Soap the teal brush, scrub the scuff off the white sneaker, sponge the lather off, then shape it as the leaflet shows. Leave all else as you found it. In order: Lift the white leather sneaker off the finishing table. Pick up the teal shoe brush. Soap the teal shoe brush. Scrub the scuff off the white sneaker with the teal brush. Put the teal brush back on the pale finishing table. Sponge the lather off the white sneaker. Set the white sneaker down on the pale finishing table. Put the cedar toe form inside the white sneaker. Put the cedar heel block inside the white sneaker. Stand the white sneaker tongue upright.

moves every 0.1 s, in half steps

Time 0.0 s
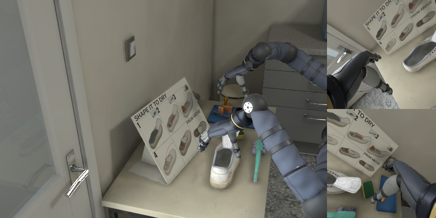C528 R564667589500600500413500549096t515488623i521606624m504606625r487607622l472604602e633642639 L540673494500600500587500451096t515512623i521394624m504394625r487393622l472396602e596671427

hold
R505496497
R512490492e508484497
R524476481e518462492
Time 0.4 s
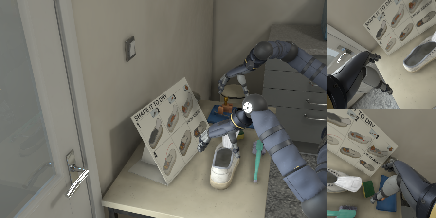C528 R566666588500600500413500549096t515488623i521606624m504606625r487607622l472604602e634641639 L540673494500600500587500451096t515512623i521394624m504394625r487393622l472396602e596671427

R538464472e529442485
R546456463e538430478
R547454461e538436475
R539462468e528454477
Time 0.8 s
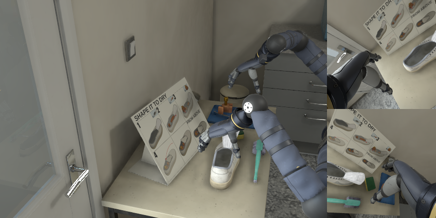C528 R576657580500600500413500549096t515488623i521606624m504606625r487607622l472604602e641627635 L540673494500600500587500451096t515512623i521394624m504394625r487393622l472396602e596671427

R527476478e519470485
R514488491e511482491
hold
R500500500
R500500500
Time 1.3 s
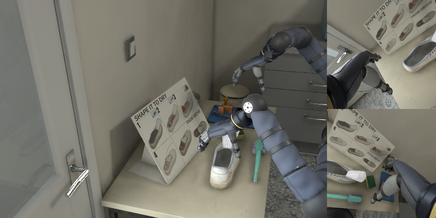C528 R578654578500600500413500549096t515488623i521606624m504606625r487607622l472604602e643623632 L540673494500600500587500451096t515512623i521394624m504394625r487393622l472396602e596671427

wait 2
R498502496497500500500
R498508490490502499500
R497512482484502500500e500504506
R497514476479504500500e502502507
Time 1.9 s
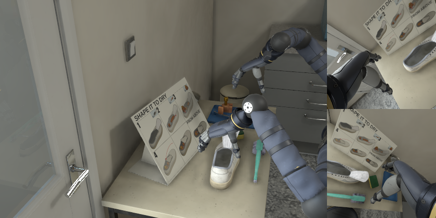C528 R578656576500600494413503550096t515488623i521606624m504606625r487607622l472604602e643624633 L540673494500600500587500451096t515512623i521394624m504394625r487393622l472396602e596671427

R498516469472506499500e501506508
R499520462464506498500e498510511
R499520456457510497500e498514514
R498518451450514493500e497514516
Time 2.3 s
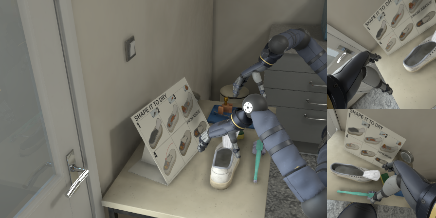C528 R577659568500596473415515551096t515488623i521606624m504606625r487607622l472604602e643626635 L540673494500600500587500451096t515512623i521394624m504394625r487393622l472396602e596671427

R501516445445516489500e497516516
R503512439440518487500e497518516
R504506437434524482500e497520519
R505496440429528475500e497520521
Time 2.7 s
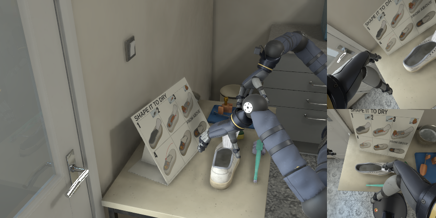C528 R577662552501571430427548548096t515488623i521606624m504606625r487607622l472604602e642629638 L540673494500600500587500451096t515512623i521394624m504394625r487393622l472396602e596671427

R503488442424532468500e497522521
R499478446421536463500e497526521
R496470454416540456500e497528524
R491462465413542448500e499526523
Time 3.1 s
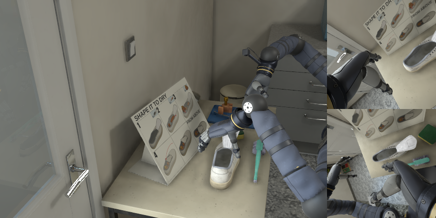C528 R577655538490521403456587523096t515488623i521606624m504606625r487607622l472604602e641634643 L540673494500600500587500451096t515512623i521394624m504394625r487393622l472396602e596671427

R484454476411544441500e499526523
R476448487409544434500e498526520
R470444501406542428500e500524518
R465442512404542421500e500522516
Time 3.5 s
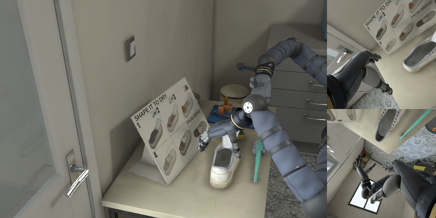C528 R570642536455469417501593464096t515488623i521606624m504606625r487607622l472604602e641639647 L540673494500600500587500451096t515512623i521394624m504394625r487393622l472396602e596671427

R462440522402540417500
R462440528399536415500
R463442534396534412500
R466448536395532413500
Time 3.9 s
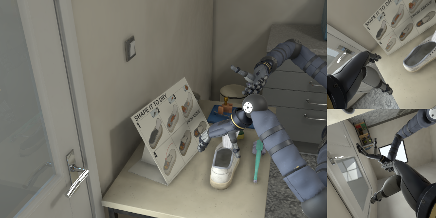C528 R560629543413467464526531408096t515488623i521606624m504606625r487607622l472604602e641641648 L540673494500600500587500451096t515512623i521394624m504394625r487393622l472396602e596671427

R471458536397530415500e501490493
R478470537398528419500e501486490
R485482535403530423500e502482489
R492496536407532427500e502482489
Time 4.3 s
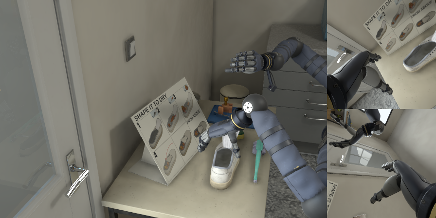C528 R554625553401513496497449414096t515488623i521606624m504606625r487607622l472604602e642638646 L540673494500600500587500451096t515512623i521394624m504394625r487393622l472396602e596671427

R500512537412534431500e502484489
R508526539419536434500e504484490
R515538540428540440500e504486490
R523548541441542443500e502486491
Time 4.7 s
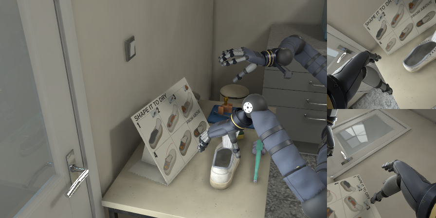C528 R556632562418558499446423465096t515488623i521606624m504606625r487607622l472604602e642635644 L540673494500600500587500451096t515512623i521394624m504394625r487393622l472396602e596671427

R531556540450544445500e504488493
R538562541458544447500e504488493
R545564540467544450500
R548562539476542452500
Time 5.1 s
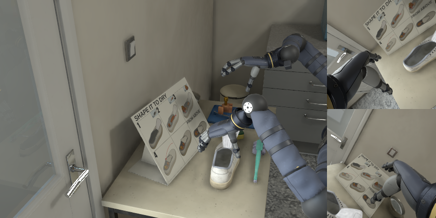C528 R565646571446584497416447512096t515488623i521606624m504606625r487607622l472604602e643633644 L540673494500600500587500451096t515512623i521394624m504394625r487393622l472396602e596671427

R552560538483538453500
R555552535489534458500
R553546531493530462500
R551538526496528465500
